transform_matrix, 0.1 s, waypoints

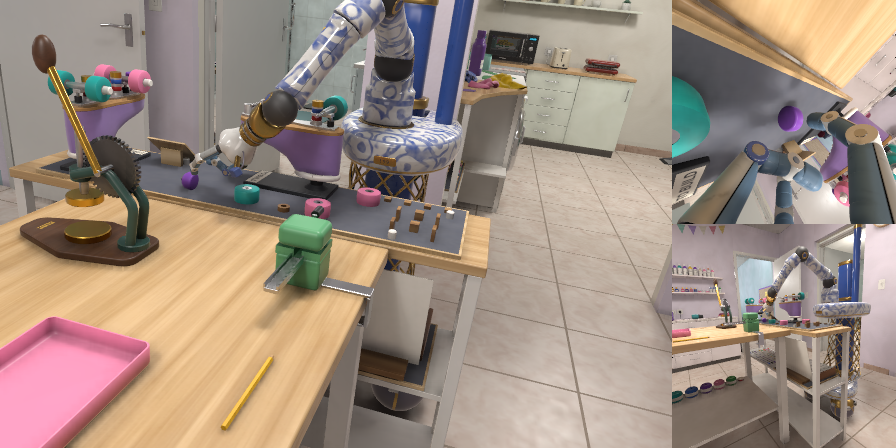R 487 -327 846, -11 -70 -70, 3 -71 70, 53, tips 0 28 102, 33 19 147, -33 19 147. Base. Camera 1567 248 1246, -90 -22 -39, -27 96 10
matrix: 0.994 0.033 -0.108 0.487 -0.053 -0.710 -0.703 -0.327 -0.100 0.704 -0.703 0.846; gripper: 0.053; thumb: 0.000 0.028 0.102; index: 0.033 0.019 0.147; middle: -0.033 0.019 0.147
base: 0.000 0.000 0.000

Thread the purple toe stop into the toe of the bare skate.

matrix: 0.994 0.033 -0.104 0.487 -0.050 -0.709 -0.703 -0.330 -0.097 0.704 -0.703 0.841; index: 0.032 0.019 0.146; middle: -0.032 0.018 0.146
base: 0.000 0.001 0.000
